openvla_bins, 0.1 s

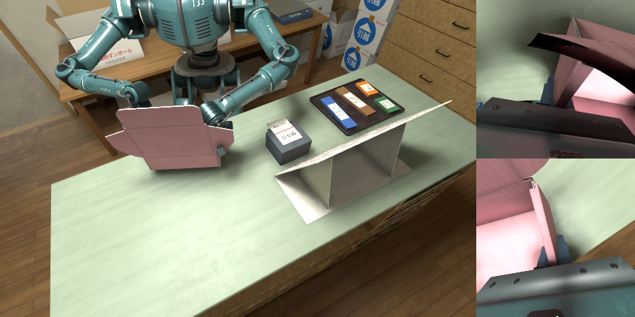R -302 -30 857, 5 84 54, -100 3 5, 9. L -68 -62 862, 4 28 96, -100 5 3, 9. Base. Camera 695, -6 -60 -80

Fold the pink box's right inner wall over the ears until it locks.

128 128 128 128 128 128 18 128 128 128 128 128 128 16 127 133 126
